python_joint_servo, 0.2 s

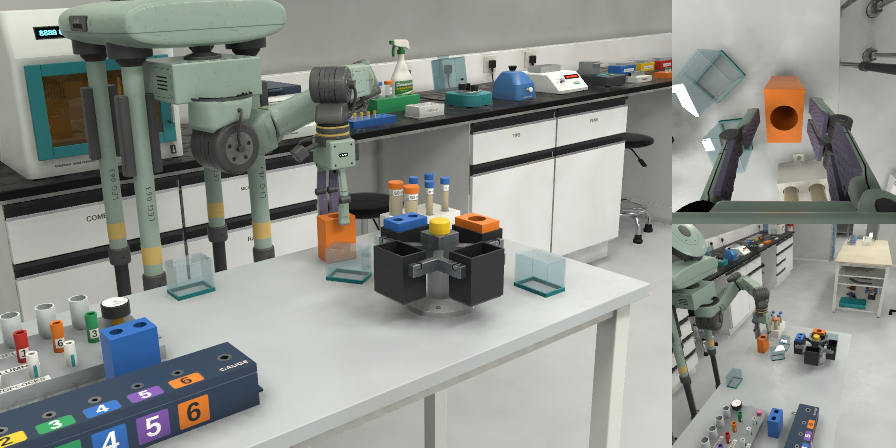R joints -96 102 67 141 64 94 51, 481 102 897, 0 0 -100, -99 16 0, 55. Torso joints 591. Base. Camera 1644 -695 1302, -79 54 -29, 57 82 -4
arm.servo_j([-1.676, 1.788, 1.162, 2.466, 1.117, 1.647, 0.882])
arm.gripper.move(0.055)
torso.move(0.591)
base.move(0.000, 0.000, 0.000)

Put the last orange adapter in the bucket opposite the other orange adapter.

arm.servo_j([-1.676, 1.788, 1.163, 2.465, 1.117, 1.647, 0.882])
arm.gripper.move(0.028)
